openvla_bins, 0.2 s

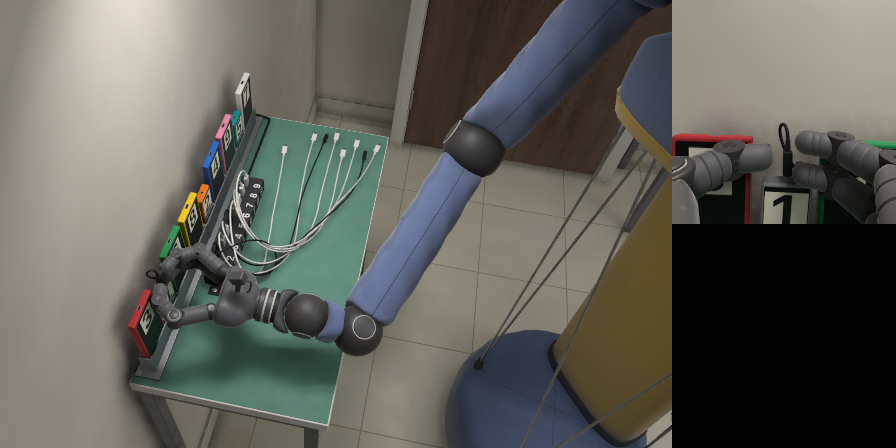R -306 95 1097, -97 -24 0, 19 -76 62, 16, tips 0 -20 158, 15 19 160, -15 18 160. Base. Camera 1889, 4 -61 -79

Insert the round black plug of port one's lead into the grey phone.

128 125 125 128 128 128 28 128 129 128 128 128 127 128 127 127 128 128 128
